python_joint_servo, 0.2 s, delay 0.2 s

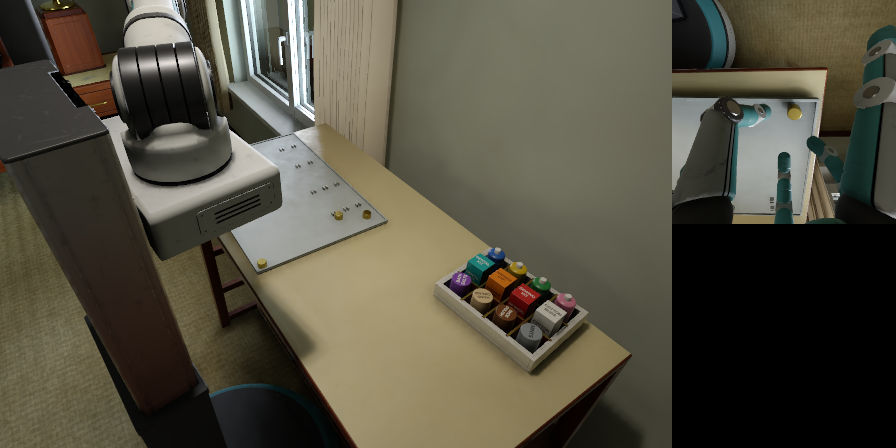R joints -69 77 56 0 47 41, 297 632 81, 0 -1 -100, 88 48 0, 60, tips 0 -38 147, 113 -36 129, 23 31 147, -22 31 147, -113 -37 129. Torso joints 899. Base. Camera -123 -594 799, 48 60 -64, 78 -62 0
arm.servo_j([-1.213, 1.351, 0.978, -0.007, 0.816, 0.715])
arm.gripper.move(0.060)
arm.move_thumb(0.000, -0.038, 0.147)
arm.move_index(0.113, -0.036, 0.129)
arm.move_middle(0.023, 0.031, 0.147)
arm.move_ring(-0.022, 0.031, 0.147)
arm.move_little(-0.113, -0.037, 0.129)
torso.move(0.899)
base.move(0.000, 0.000, 0.000)

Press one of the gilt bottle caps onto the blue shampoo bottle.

arm.servo_j([-1.222, 1.456, 0.847, -0.007, 0.835, 0.723])
arm.gripper.move(0.061)
arm.move_index(0.113, -0.037, 0.129)
arm.move_ring(-0.023, 0.032, 0.146)
arm.move_little(-0.114, -0.037, 0.128)
